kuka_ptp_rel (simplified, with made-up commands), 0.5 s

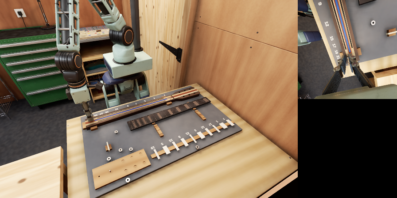R joints 61 29 18 120 -16 33 -118, 319 -293 56, 0 0 -100, 100 -5 0, 12. Torso joints 397. Base. Camera 879 -261 561, -69 35 -64, 46 89 -1

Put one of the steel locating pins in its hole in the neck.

PTP_REL {A1 0.40, A2 -1.00, A3 0.49, A4 -0.13, A5 0.59, A6 1.12, A7 -0.48}
GRIP(11.5)
